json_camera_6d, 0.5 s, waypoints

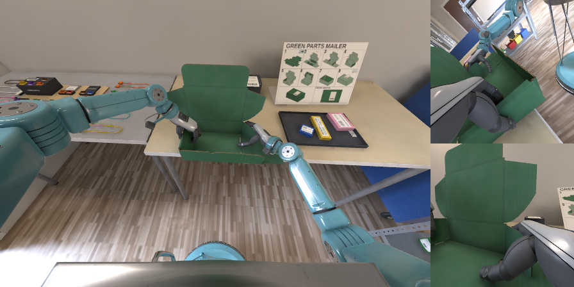R 117 -34 654, -73 18 66, 2 -96 28, 70, tips 27 6 124, 19 92 125, 4 89 125. L -113 -17 620, -7 61 79, -100 -7 -4, 25, tips 15 -21 126, 21 -61 124, 4 -62 125. Base. Head 0 52. Camera 1316, 0 -62 -79
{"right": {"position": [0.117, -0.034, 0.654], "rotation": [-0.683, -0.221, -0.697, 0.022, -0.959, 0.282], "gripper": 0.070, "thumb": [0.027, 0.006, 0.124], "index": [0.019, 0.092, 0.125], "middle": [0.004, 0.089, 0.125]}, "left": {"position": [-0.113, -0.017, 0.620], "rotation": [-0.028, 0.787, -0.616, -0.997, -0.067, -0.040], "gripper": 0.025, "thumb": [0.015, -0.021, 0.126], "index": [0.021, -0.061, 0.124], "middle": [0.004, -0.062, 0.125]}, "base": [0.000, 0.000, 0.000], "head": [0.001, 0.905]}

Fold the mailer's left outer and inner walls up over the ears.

{"right": {"position": [0.116, -0.029, 0.657], "rotation": [-0.693, -0.199, -0.693, 0.012, -0.964, 0.265], "gripper": 0.066, "thumb": [0.015, 0.006, 0.125], "index": [0.021, 0.087, 0.126], "middle": [0.004, 0.089, 0.125]}, "left": {"position": [-0.115, -0.017, 0.622], "rotation": [-0.028, 0.787, -0.617, -0.997, -0.066, -0.039], "gripper": 0.001, "thumb": [0.016, -0.045, 0.120], "index": [0.021, -0.055, 0.123], "middle": [0.004, -0.059, 0.123]}, "base": [0.000, 0.000, 0.000], "head": [0.001, 0.905]}
